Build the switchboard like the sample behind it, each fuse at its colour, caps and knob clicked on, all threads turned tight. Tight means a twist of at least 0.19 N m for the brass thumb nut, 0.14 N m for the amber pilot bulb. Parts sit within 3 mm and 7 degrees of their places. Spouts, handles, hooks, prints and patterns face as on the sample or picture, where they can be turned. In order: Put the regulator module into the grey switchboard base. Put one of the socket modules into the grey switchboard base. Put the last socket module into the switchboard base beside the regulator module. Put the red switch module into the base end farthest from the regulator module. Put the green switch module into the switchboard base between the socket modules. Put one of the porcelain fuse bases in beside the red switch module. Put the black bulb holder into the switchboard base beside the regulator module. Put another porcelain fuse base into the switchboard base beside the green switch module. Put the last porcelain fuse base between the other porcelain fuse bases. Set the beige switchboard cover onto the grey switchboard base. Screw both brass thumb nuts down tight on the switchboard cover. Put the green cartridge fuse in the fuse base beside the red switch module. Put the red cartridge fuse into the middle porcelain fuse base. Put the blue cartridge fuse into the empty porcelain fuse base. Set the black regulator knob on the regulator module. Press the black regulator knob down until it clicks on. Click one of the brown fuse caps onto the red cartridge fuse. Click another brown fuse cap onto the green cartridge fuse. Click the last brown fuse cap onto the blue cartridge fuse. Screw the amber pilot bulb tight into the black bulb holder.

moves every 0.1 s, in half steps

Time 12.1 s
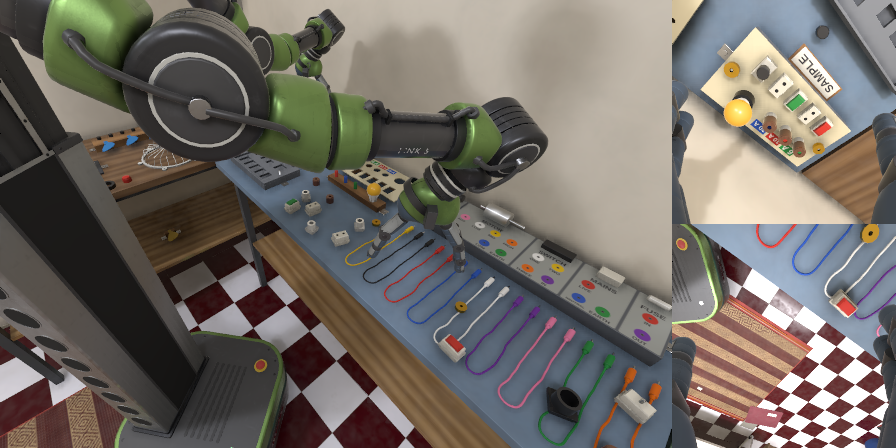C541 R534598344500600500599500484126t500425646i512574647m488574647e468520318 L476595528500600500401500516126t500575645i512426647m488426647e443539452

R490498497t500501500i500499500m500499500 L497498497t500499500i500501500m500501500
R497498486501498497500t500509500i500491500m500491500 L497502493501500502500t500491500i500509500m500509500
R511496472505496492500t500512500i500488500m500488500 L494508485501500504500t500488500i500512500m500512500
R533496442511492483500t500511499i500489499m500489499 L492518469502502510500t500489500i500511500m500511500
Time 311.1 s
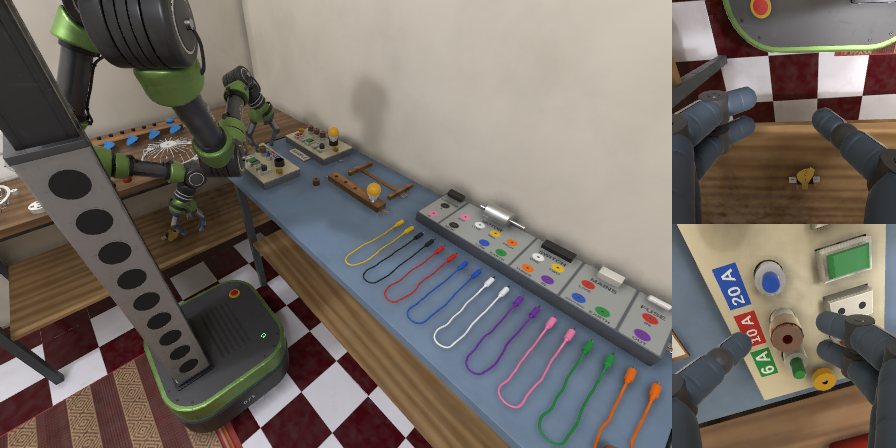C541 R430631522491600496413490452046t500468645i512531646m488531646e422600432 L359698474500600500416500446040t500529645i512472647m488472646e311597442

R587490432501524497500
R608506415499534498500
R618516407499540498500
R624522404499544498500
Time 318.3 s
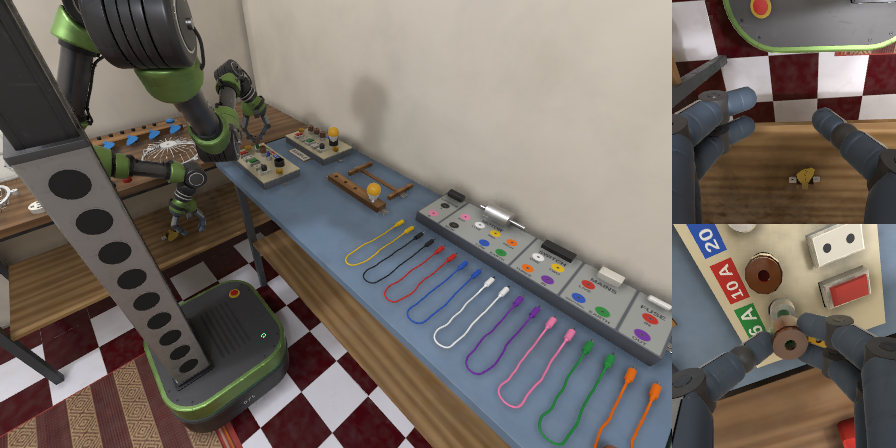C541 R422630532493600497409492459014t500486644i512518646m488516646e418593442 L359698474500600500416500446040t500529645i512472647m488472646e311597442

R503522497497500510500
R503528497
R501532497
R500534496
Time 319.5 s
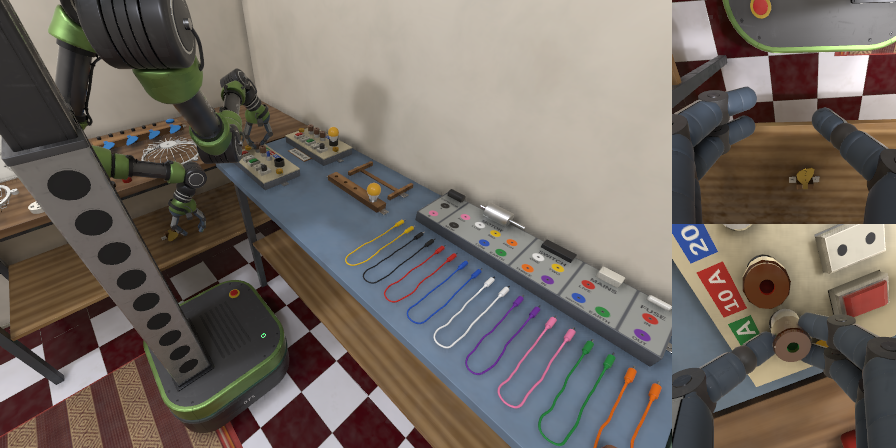C541 R422637532488599496410487459013t500487642i512518646m488517646e419593441 L359698473500600500416500446040t500529645i512472647m488472646e311597442

R498504494
R498496494
R498494494
hold
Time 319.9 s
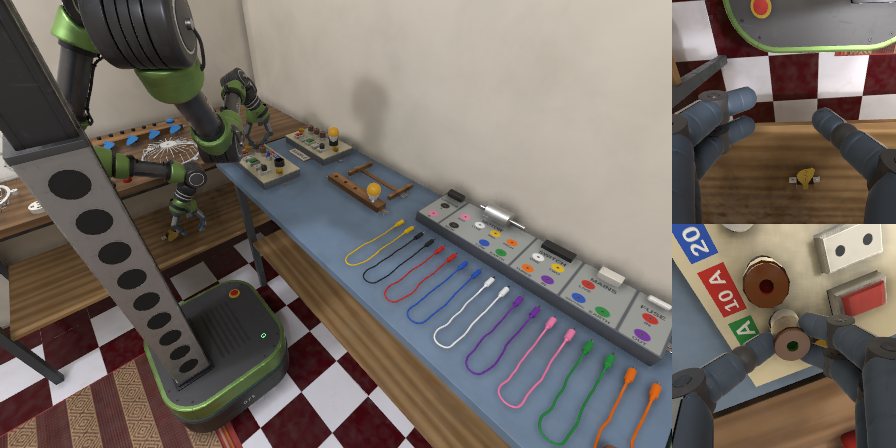C541 R422637532488599495410487459013t500487643i512518646m488517646e419594441 L359698474500600499416500446040t500529645i512472647m488472646e311597442

hold
hold
Rt500528484i500474488m500474488
Rt500514493i500487495m500487495
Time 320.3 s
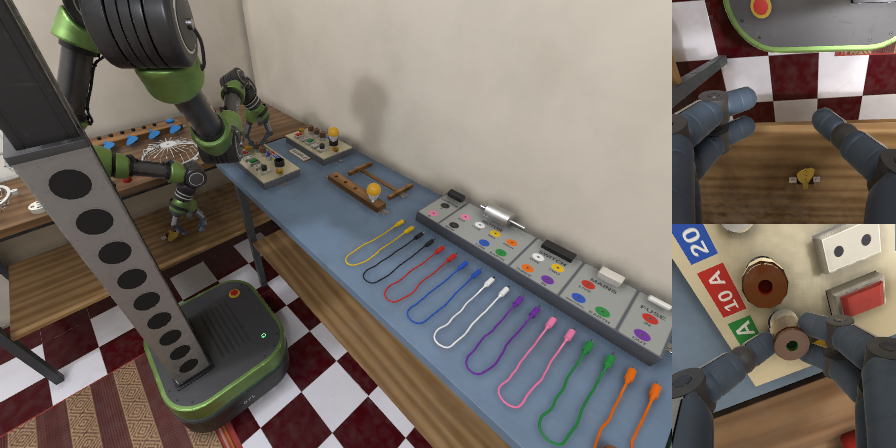C541 R422636532488599495409487459014t500487643i512518646m488517646e419594441 L359698474500600500416500446040t500529645i512472647m488472646e311597442

Rt500500499i500501500m500500501
R499498496t500499500i500502500m500502500
Rt500498500i500503500m500503500
Rt500498500i500503500m500504500
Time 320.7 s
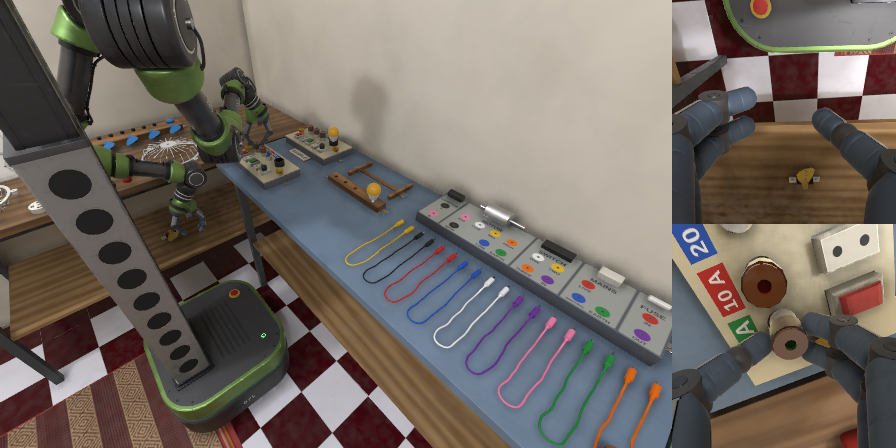C541 R422636532488599496409488459020t500483643i512521647m488520647e419594441 L359698474500600500416500446040t500529645i512472647m488472646e311597442

Rt500491501i500509500m500509500
Rt500485502i500511500m500512500
Rt500488502i500508500m500509500
Rt500493501
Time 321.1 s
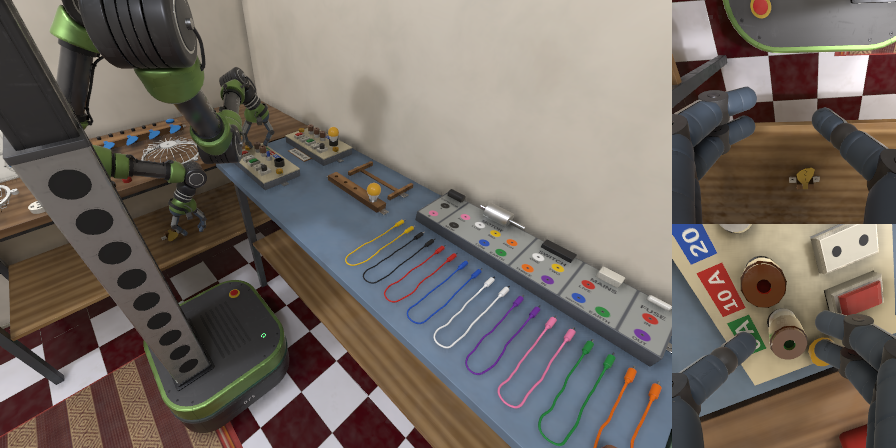C541 R422636532488599496409487459043t500470645i512531647m488530647e419594441 L359698474500600500416500446040t500529645i512472647m488472646e311597442

Rt500497500
hold
Rt500499500
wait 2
R499494498
R499482498
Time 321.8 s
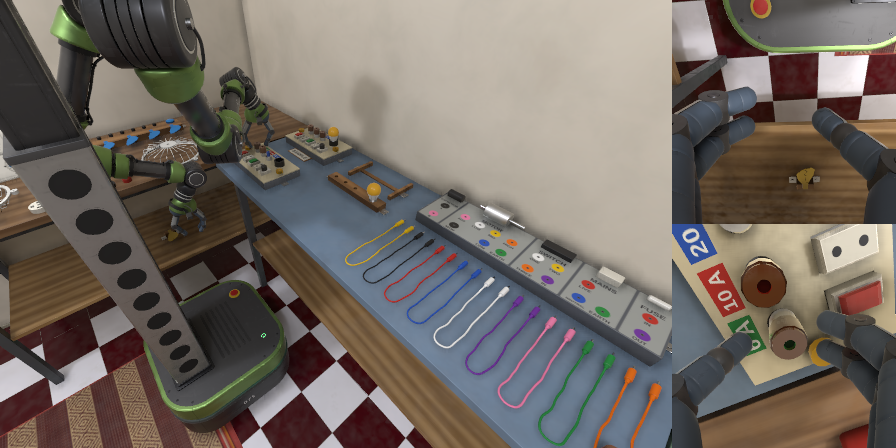C541 R422636532488599495409487459046t500468645i512531647m488531647e419594441 L359698474500600500416500446040t500529645i512472647m488472646e311597442

R499470498
R500464496
R500470496
hold
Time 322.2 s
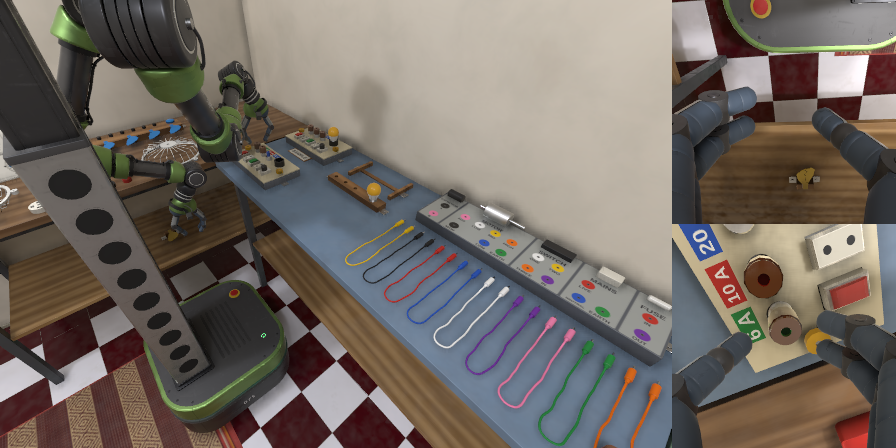C541 R422631532488599496409488459046t500468645i512531647m488531647e419593442 L359698474500600500416500446040t500529645i512472647m488472646e311597442

hold
hold
hold
R499500496 B500499500
B500491500
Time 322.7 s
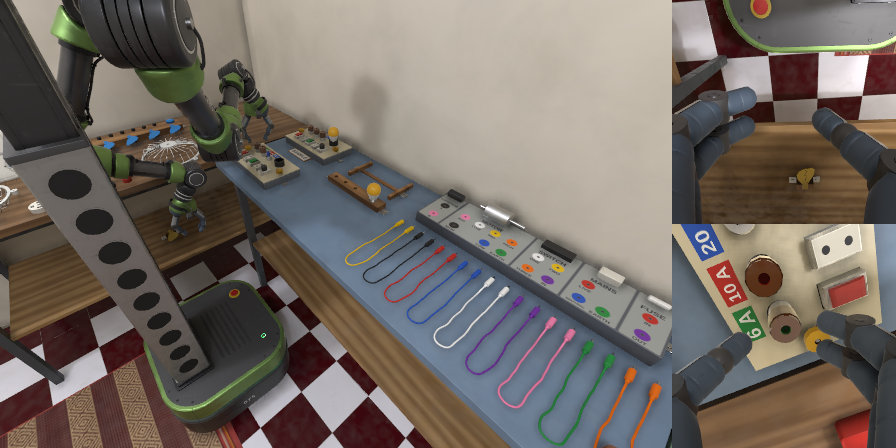C541 R422630532488599495409487459046t500468645i512531647m488531647e419593442 L359698474500600499416500446040t500529645i512472647m488472646e311597442

B499477500
B499461501
L505498492503500501500 B499449501
B499441501
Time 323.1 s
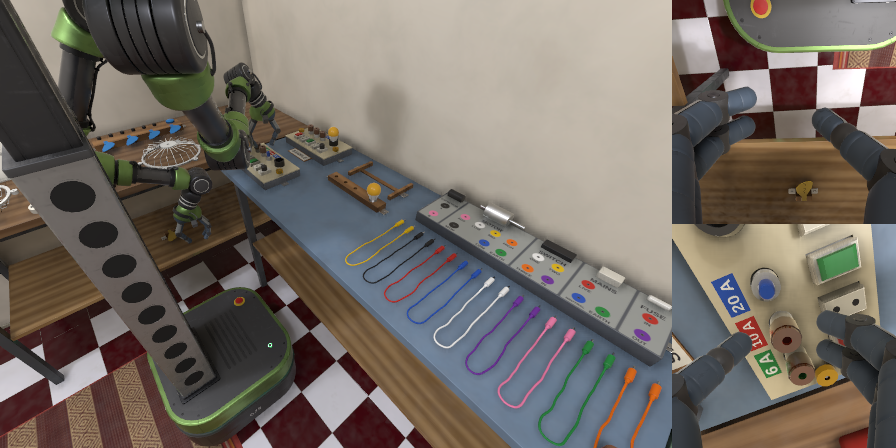C541 R432630519488599495410488459046t500468645i512531647m488531647e427593431 L369698461500600500416500446040t500529645i512472647m488472646e319597432

B498438501
B498441501
B498449501
B499460501
